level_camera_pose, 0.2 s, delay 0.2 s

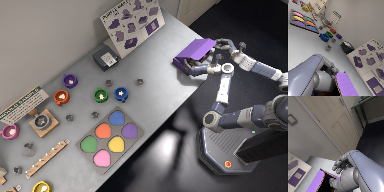R 438 1050 803, -85 36 38, 45 12 88, 19, tips 15 30 125, 21 64 125, 4 63 125, -13 64 121, -28 66 109. L 260 1067 693, -50 34 79, 83 -7 56, 0, tips 15 -40 125, 21 -53 125, 4 -53 125, -13 -53 122, -28 -51 110. Base. Camera 1183, 0 92 40, 100 -1 0
R609763451415536538545512588019t500500500i500500500m500500500r500500500l500500500 L565767423450534579583493556000t500500500i500500500m500500500r500500500l500500500 B500500500

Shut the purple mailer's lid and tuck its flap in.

R621755449420556522541525588018i500499500 L565767423450534579583493555000t502481493i499505498m501507497r500503498l500499500
